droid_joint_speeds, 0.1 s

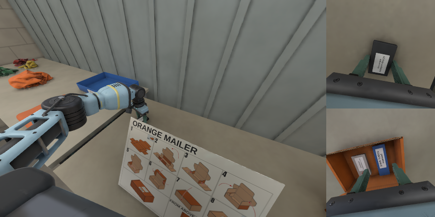R joints 128 102 -102 106 88 -89 2, 337 -592 126, 0 0 -100, -3 100 0, 61. L joints 107 31 -95 54 89 -77 -4, 646 303 17, 0 0 -100, 46 89 0, 57. Torso joints 400. Base. Camera 198 24 534, 73 22 -64, 28 -96 0

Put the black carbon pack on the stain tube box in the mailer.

[0.00, 0.00, 0.00, 0.00, 0.00, 0.00, 0.00, 0.45, 0.00, 0.00, 0.00, 0.00, 0.00, 0.00, 0.00, 0.53, 0.000, 0.000, 0.000, 0.00]
